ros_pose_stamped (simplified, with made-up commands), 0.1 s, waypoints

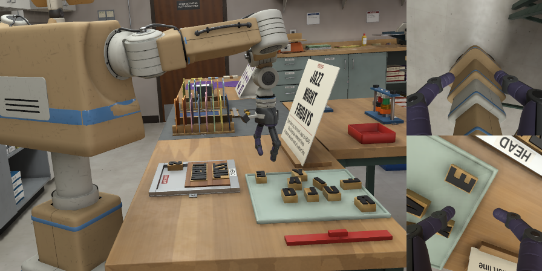R 412 -403 78, 0 0 -100, 58 82 0, 53, tips 0 -35 146, 0 35 146. L 299 299 118, 0 1 -100, 71 -70 0, 56, tips 0 37 146, 0 -36 147. Base. Camera -759 -905 467, 82 51 -25, 52 -86 -6
right_pose: {position: {x: 0.4116, y: -0.4025, z: 0.0778}, orientation: {x: -0.302, y: -0.953, z: -0.001, w: 0.001}}
right_gripper: {position: 0.0533}
right_thumb: {thumb_x: 0.0000, thumb_y: -0.0353, thumb_z: 0.1457}
right_index: {index_x: 0.0000, index_y: 0.0346, index_z: 0.1462}
left_pose: {position: {x: 0.2989, y: 0.2986, z: 0.1176}, orientation: {x: -0.922, y: -0.386, z: -0.003, w: 0.002}}
left_gripper: {position: 0.0558}
left_thumb: {thumb_x: 0.0000, thumb_y: 0.0366, thumb_z: 0.1458}
left_index: {index_x: 0.0000, index_y: -0.0358, index_z: 0.1465}
base: {forward: 0.0000, left: 0.0000, turn_left: 0.000}

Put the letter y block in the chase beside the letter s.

right_pose: {position: {x: 0.4155, y: -0.4375, z: 0.0753}, orientation: {x: -0.363, y: -0.932, z: 0.003, w: 0.002}}
right_thumb: {thumb_x: 0.0000, thumb_y: -0.0350, thumb_z: 0.1457}
right_index: {index_x: 0.0000, index_y: 0.0349, index_z: 0.1463}
left_pose: {position: {x: 0.2987, y: 0.2989, z: 0.1172}, orientation: {x: -0.923, y: -0.385, z: -0.002, w: 0.001}}
left_gripper: {position: 0.0560}
left_thumb: {thumb_x: 0.0000, thumb_y: 0.0365, thumb_z: 0.1462}
left_index: {index_x: 0.0000, index_y: -0.0362, index_z: 0.1466}
base: {forward: -0.0007, left: -0.0002, turn_left: -0.001}
